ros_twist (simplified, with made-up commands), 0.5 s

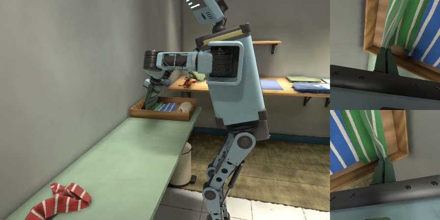R 513 -335 109, 43 1 -90, 90 -2 43, 2. L 513 -103 119, 44 0 -90, -90 2 -44, 2. Base. Camera -32 1307 548, 27 -91 -32, -96 -28 -3

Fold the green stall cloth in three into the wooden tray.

right_twist: {linear: {x: 0.030, y: 0.011, z: 0.093}, angular: {x: 0.00, y: 0.03, z: 0.00}}
right_gripper: {position: 0.002}
left_twist: {linear: {x: 0.031, y: 0.009, z: 0.083}, angular: {x: -0.01, y: 0.06, z: 0.00}}
left_gripper: {position: 0.003}
cmd_vel: {linear: {x: 0.000, y: 0.000}, angular: {z: 0.000}}
